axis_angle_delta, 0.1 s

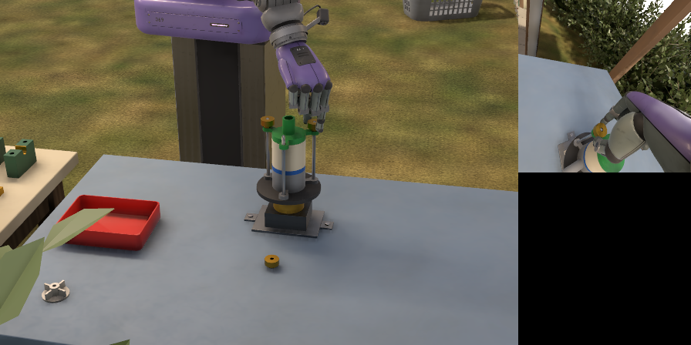R 536 441 1000, -2 0 -100, 71 71 -1, 5, tips 14 30 122, 17 67 123, 7 32 71, -8 29 65, -17 31 57. Base. Camera 1735 777 1561, -83 -30 -47, -33 94 -2

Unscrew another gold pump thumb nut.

position: 0.0 0.1 0.1; rotation: -0.01 -0.02 -1.00 29.5; gripper: 1.0; thumb: 0.0 -0.4 0.0; index: 0.0 0.4 0.0; middle: 0.0 0.0 0.0; ring: 0.0 0.0 0.0; little: 0.0 0.0 0.0
base: 0.0 0.0 0.0
